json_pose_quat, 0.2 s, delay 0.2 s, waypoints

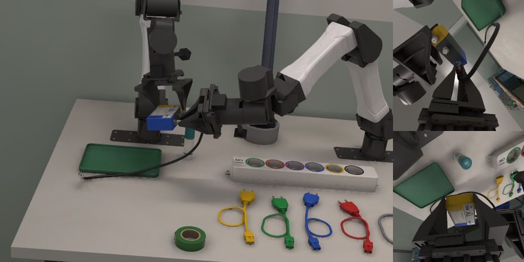R 192 -245 151, 20 15 -97, 23 95 20, 59. L 287 -214 157, -22 -96 -19, 80 -6 -60, 10. Camera 1625 -232 762, -91 3 -42, 0 100 8
{"right": {"position": [0.192, -0.245, 0.151], "rotation": [0.090, 0.124, 0.984, 0.088], "gripper": 0.059}, "left": {"position": [0.287, -0.214, 0.157], "rotation": [0.214, 0.416, 0.649, -0.599], "gripper": 0.010}}

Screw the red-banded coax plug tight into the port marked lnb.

{"right": {"position": [0.190, -0.245, 0.151], "rotation": [0.090, 0.124, 0.985, 0.083], "gripper": 0.050}, "left": {"position": [0.285, -0.214, 0.156], "rotation": [0.444, 0.645, 0.417, -0.461], "gripper": 0.000}}
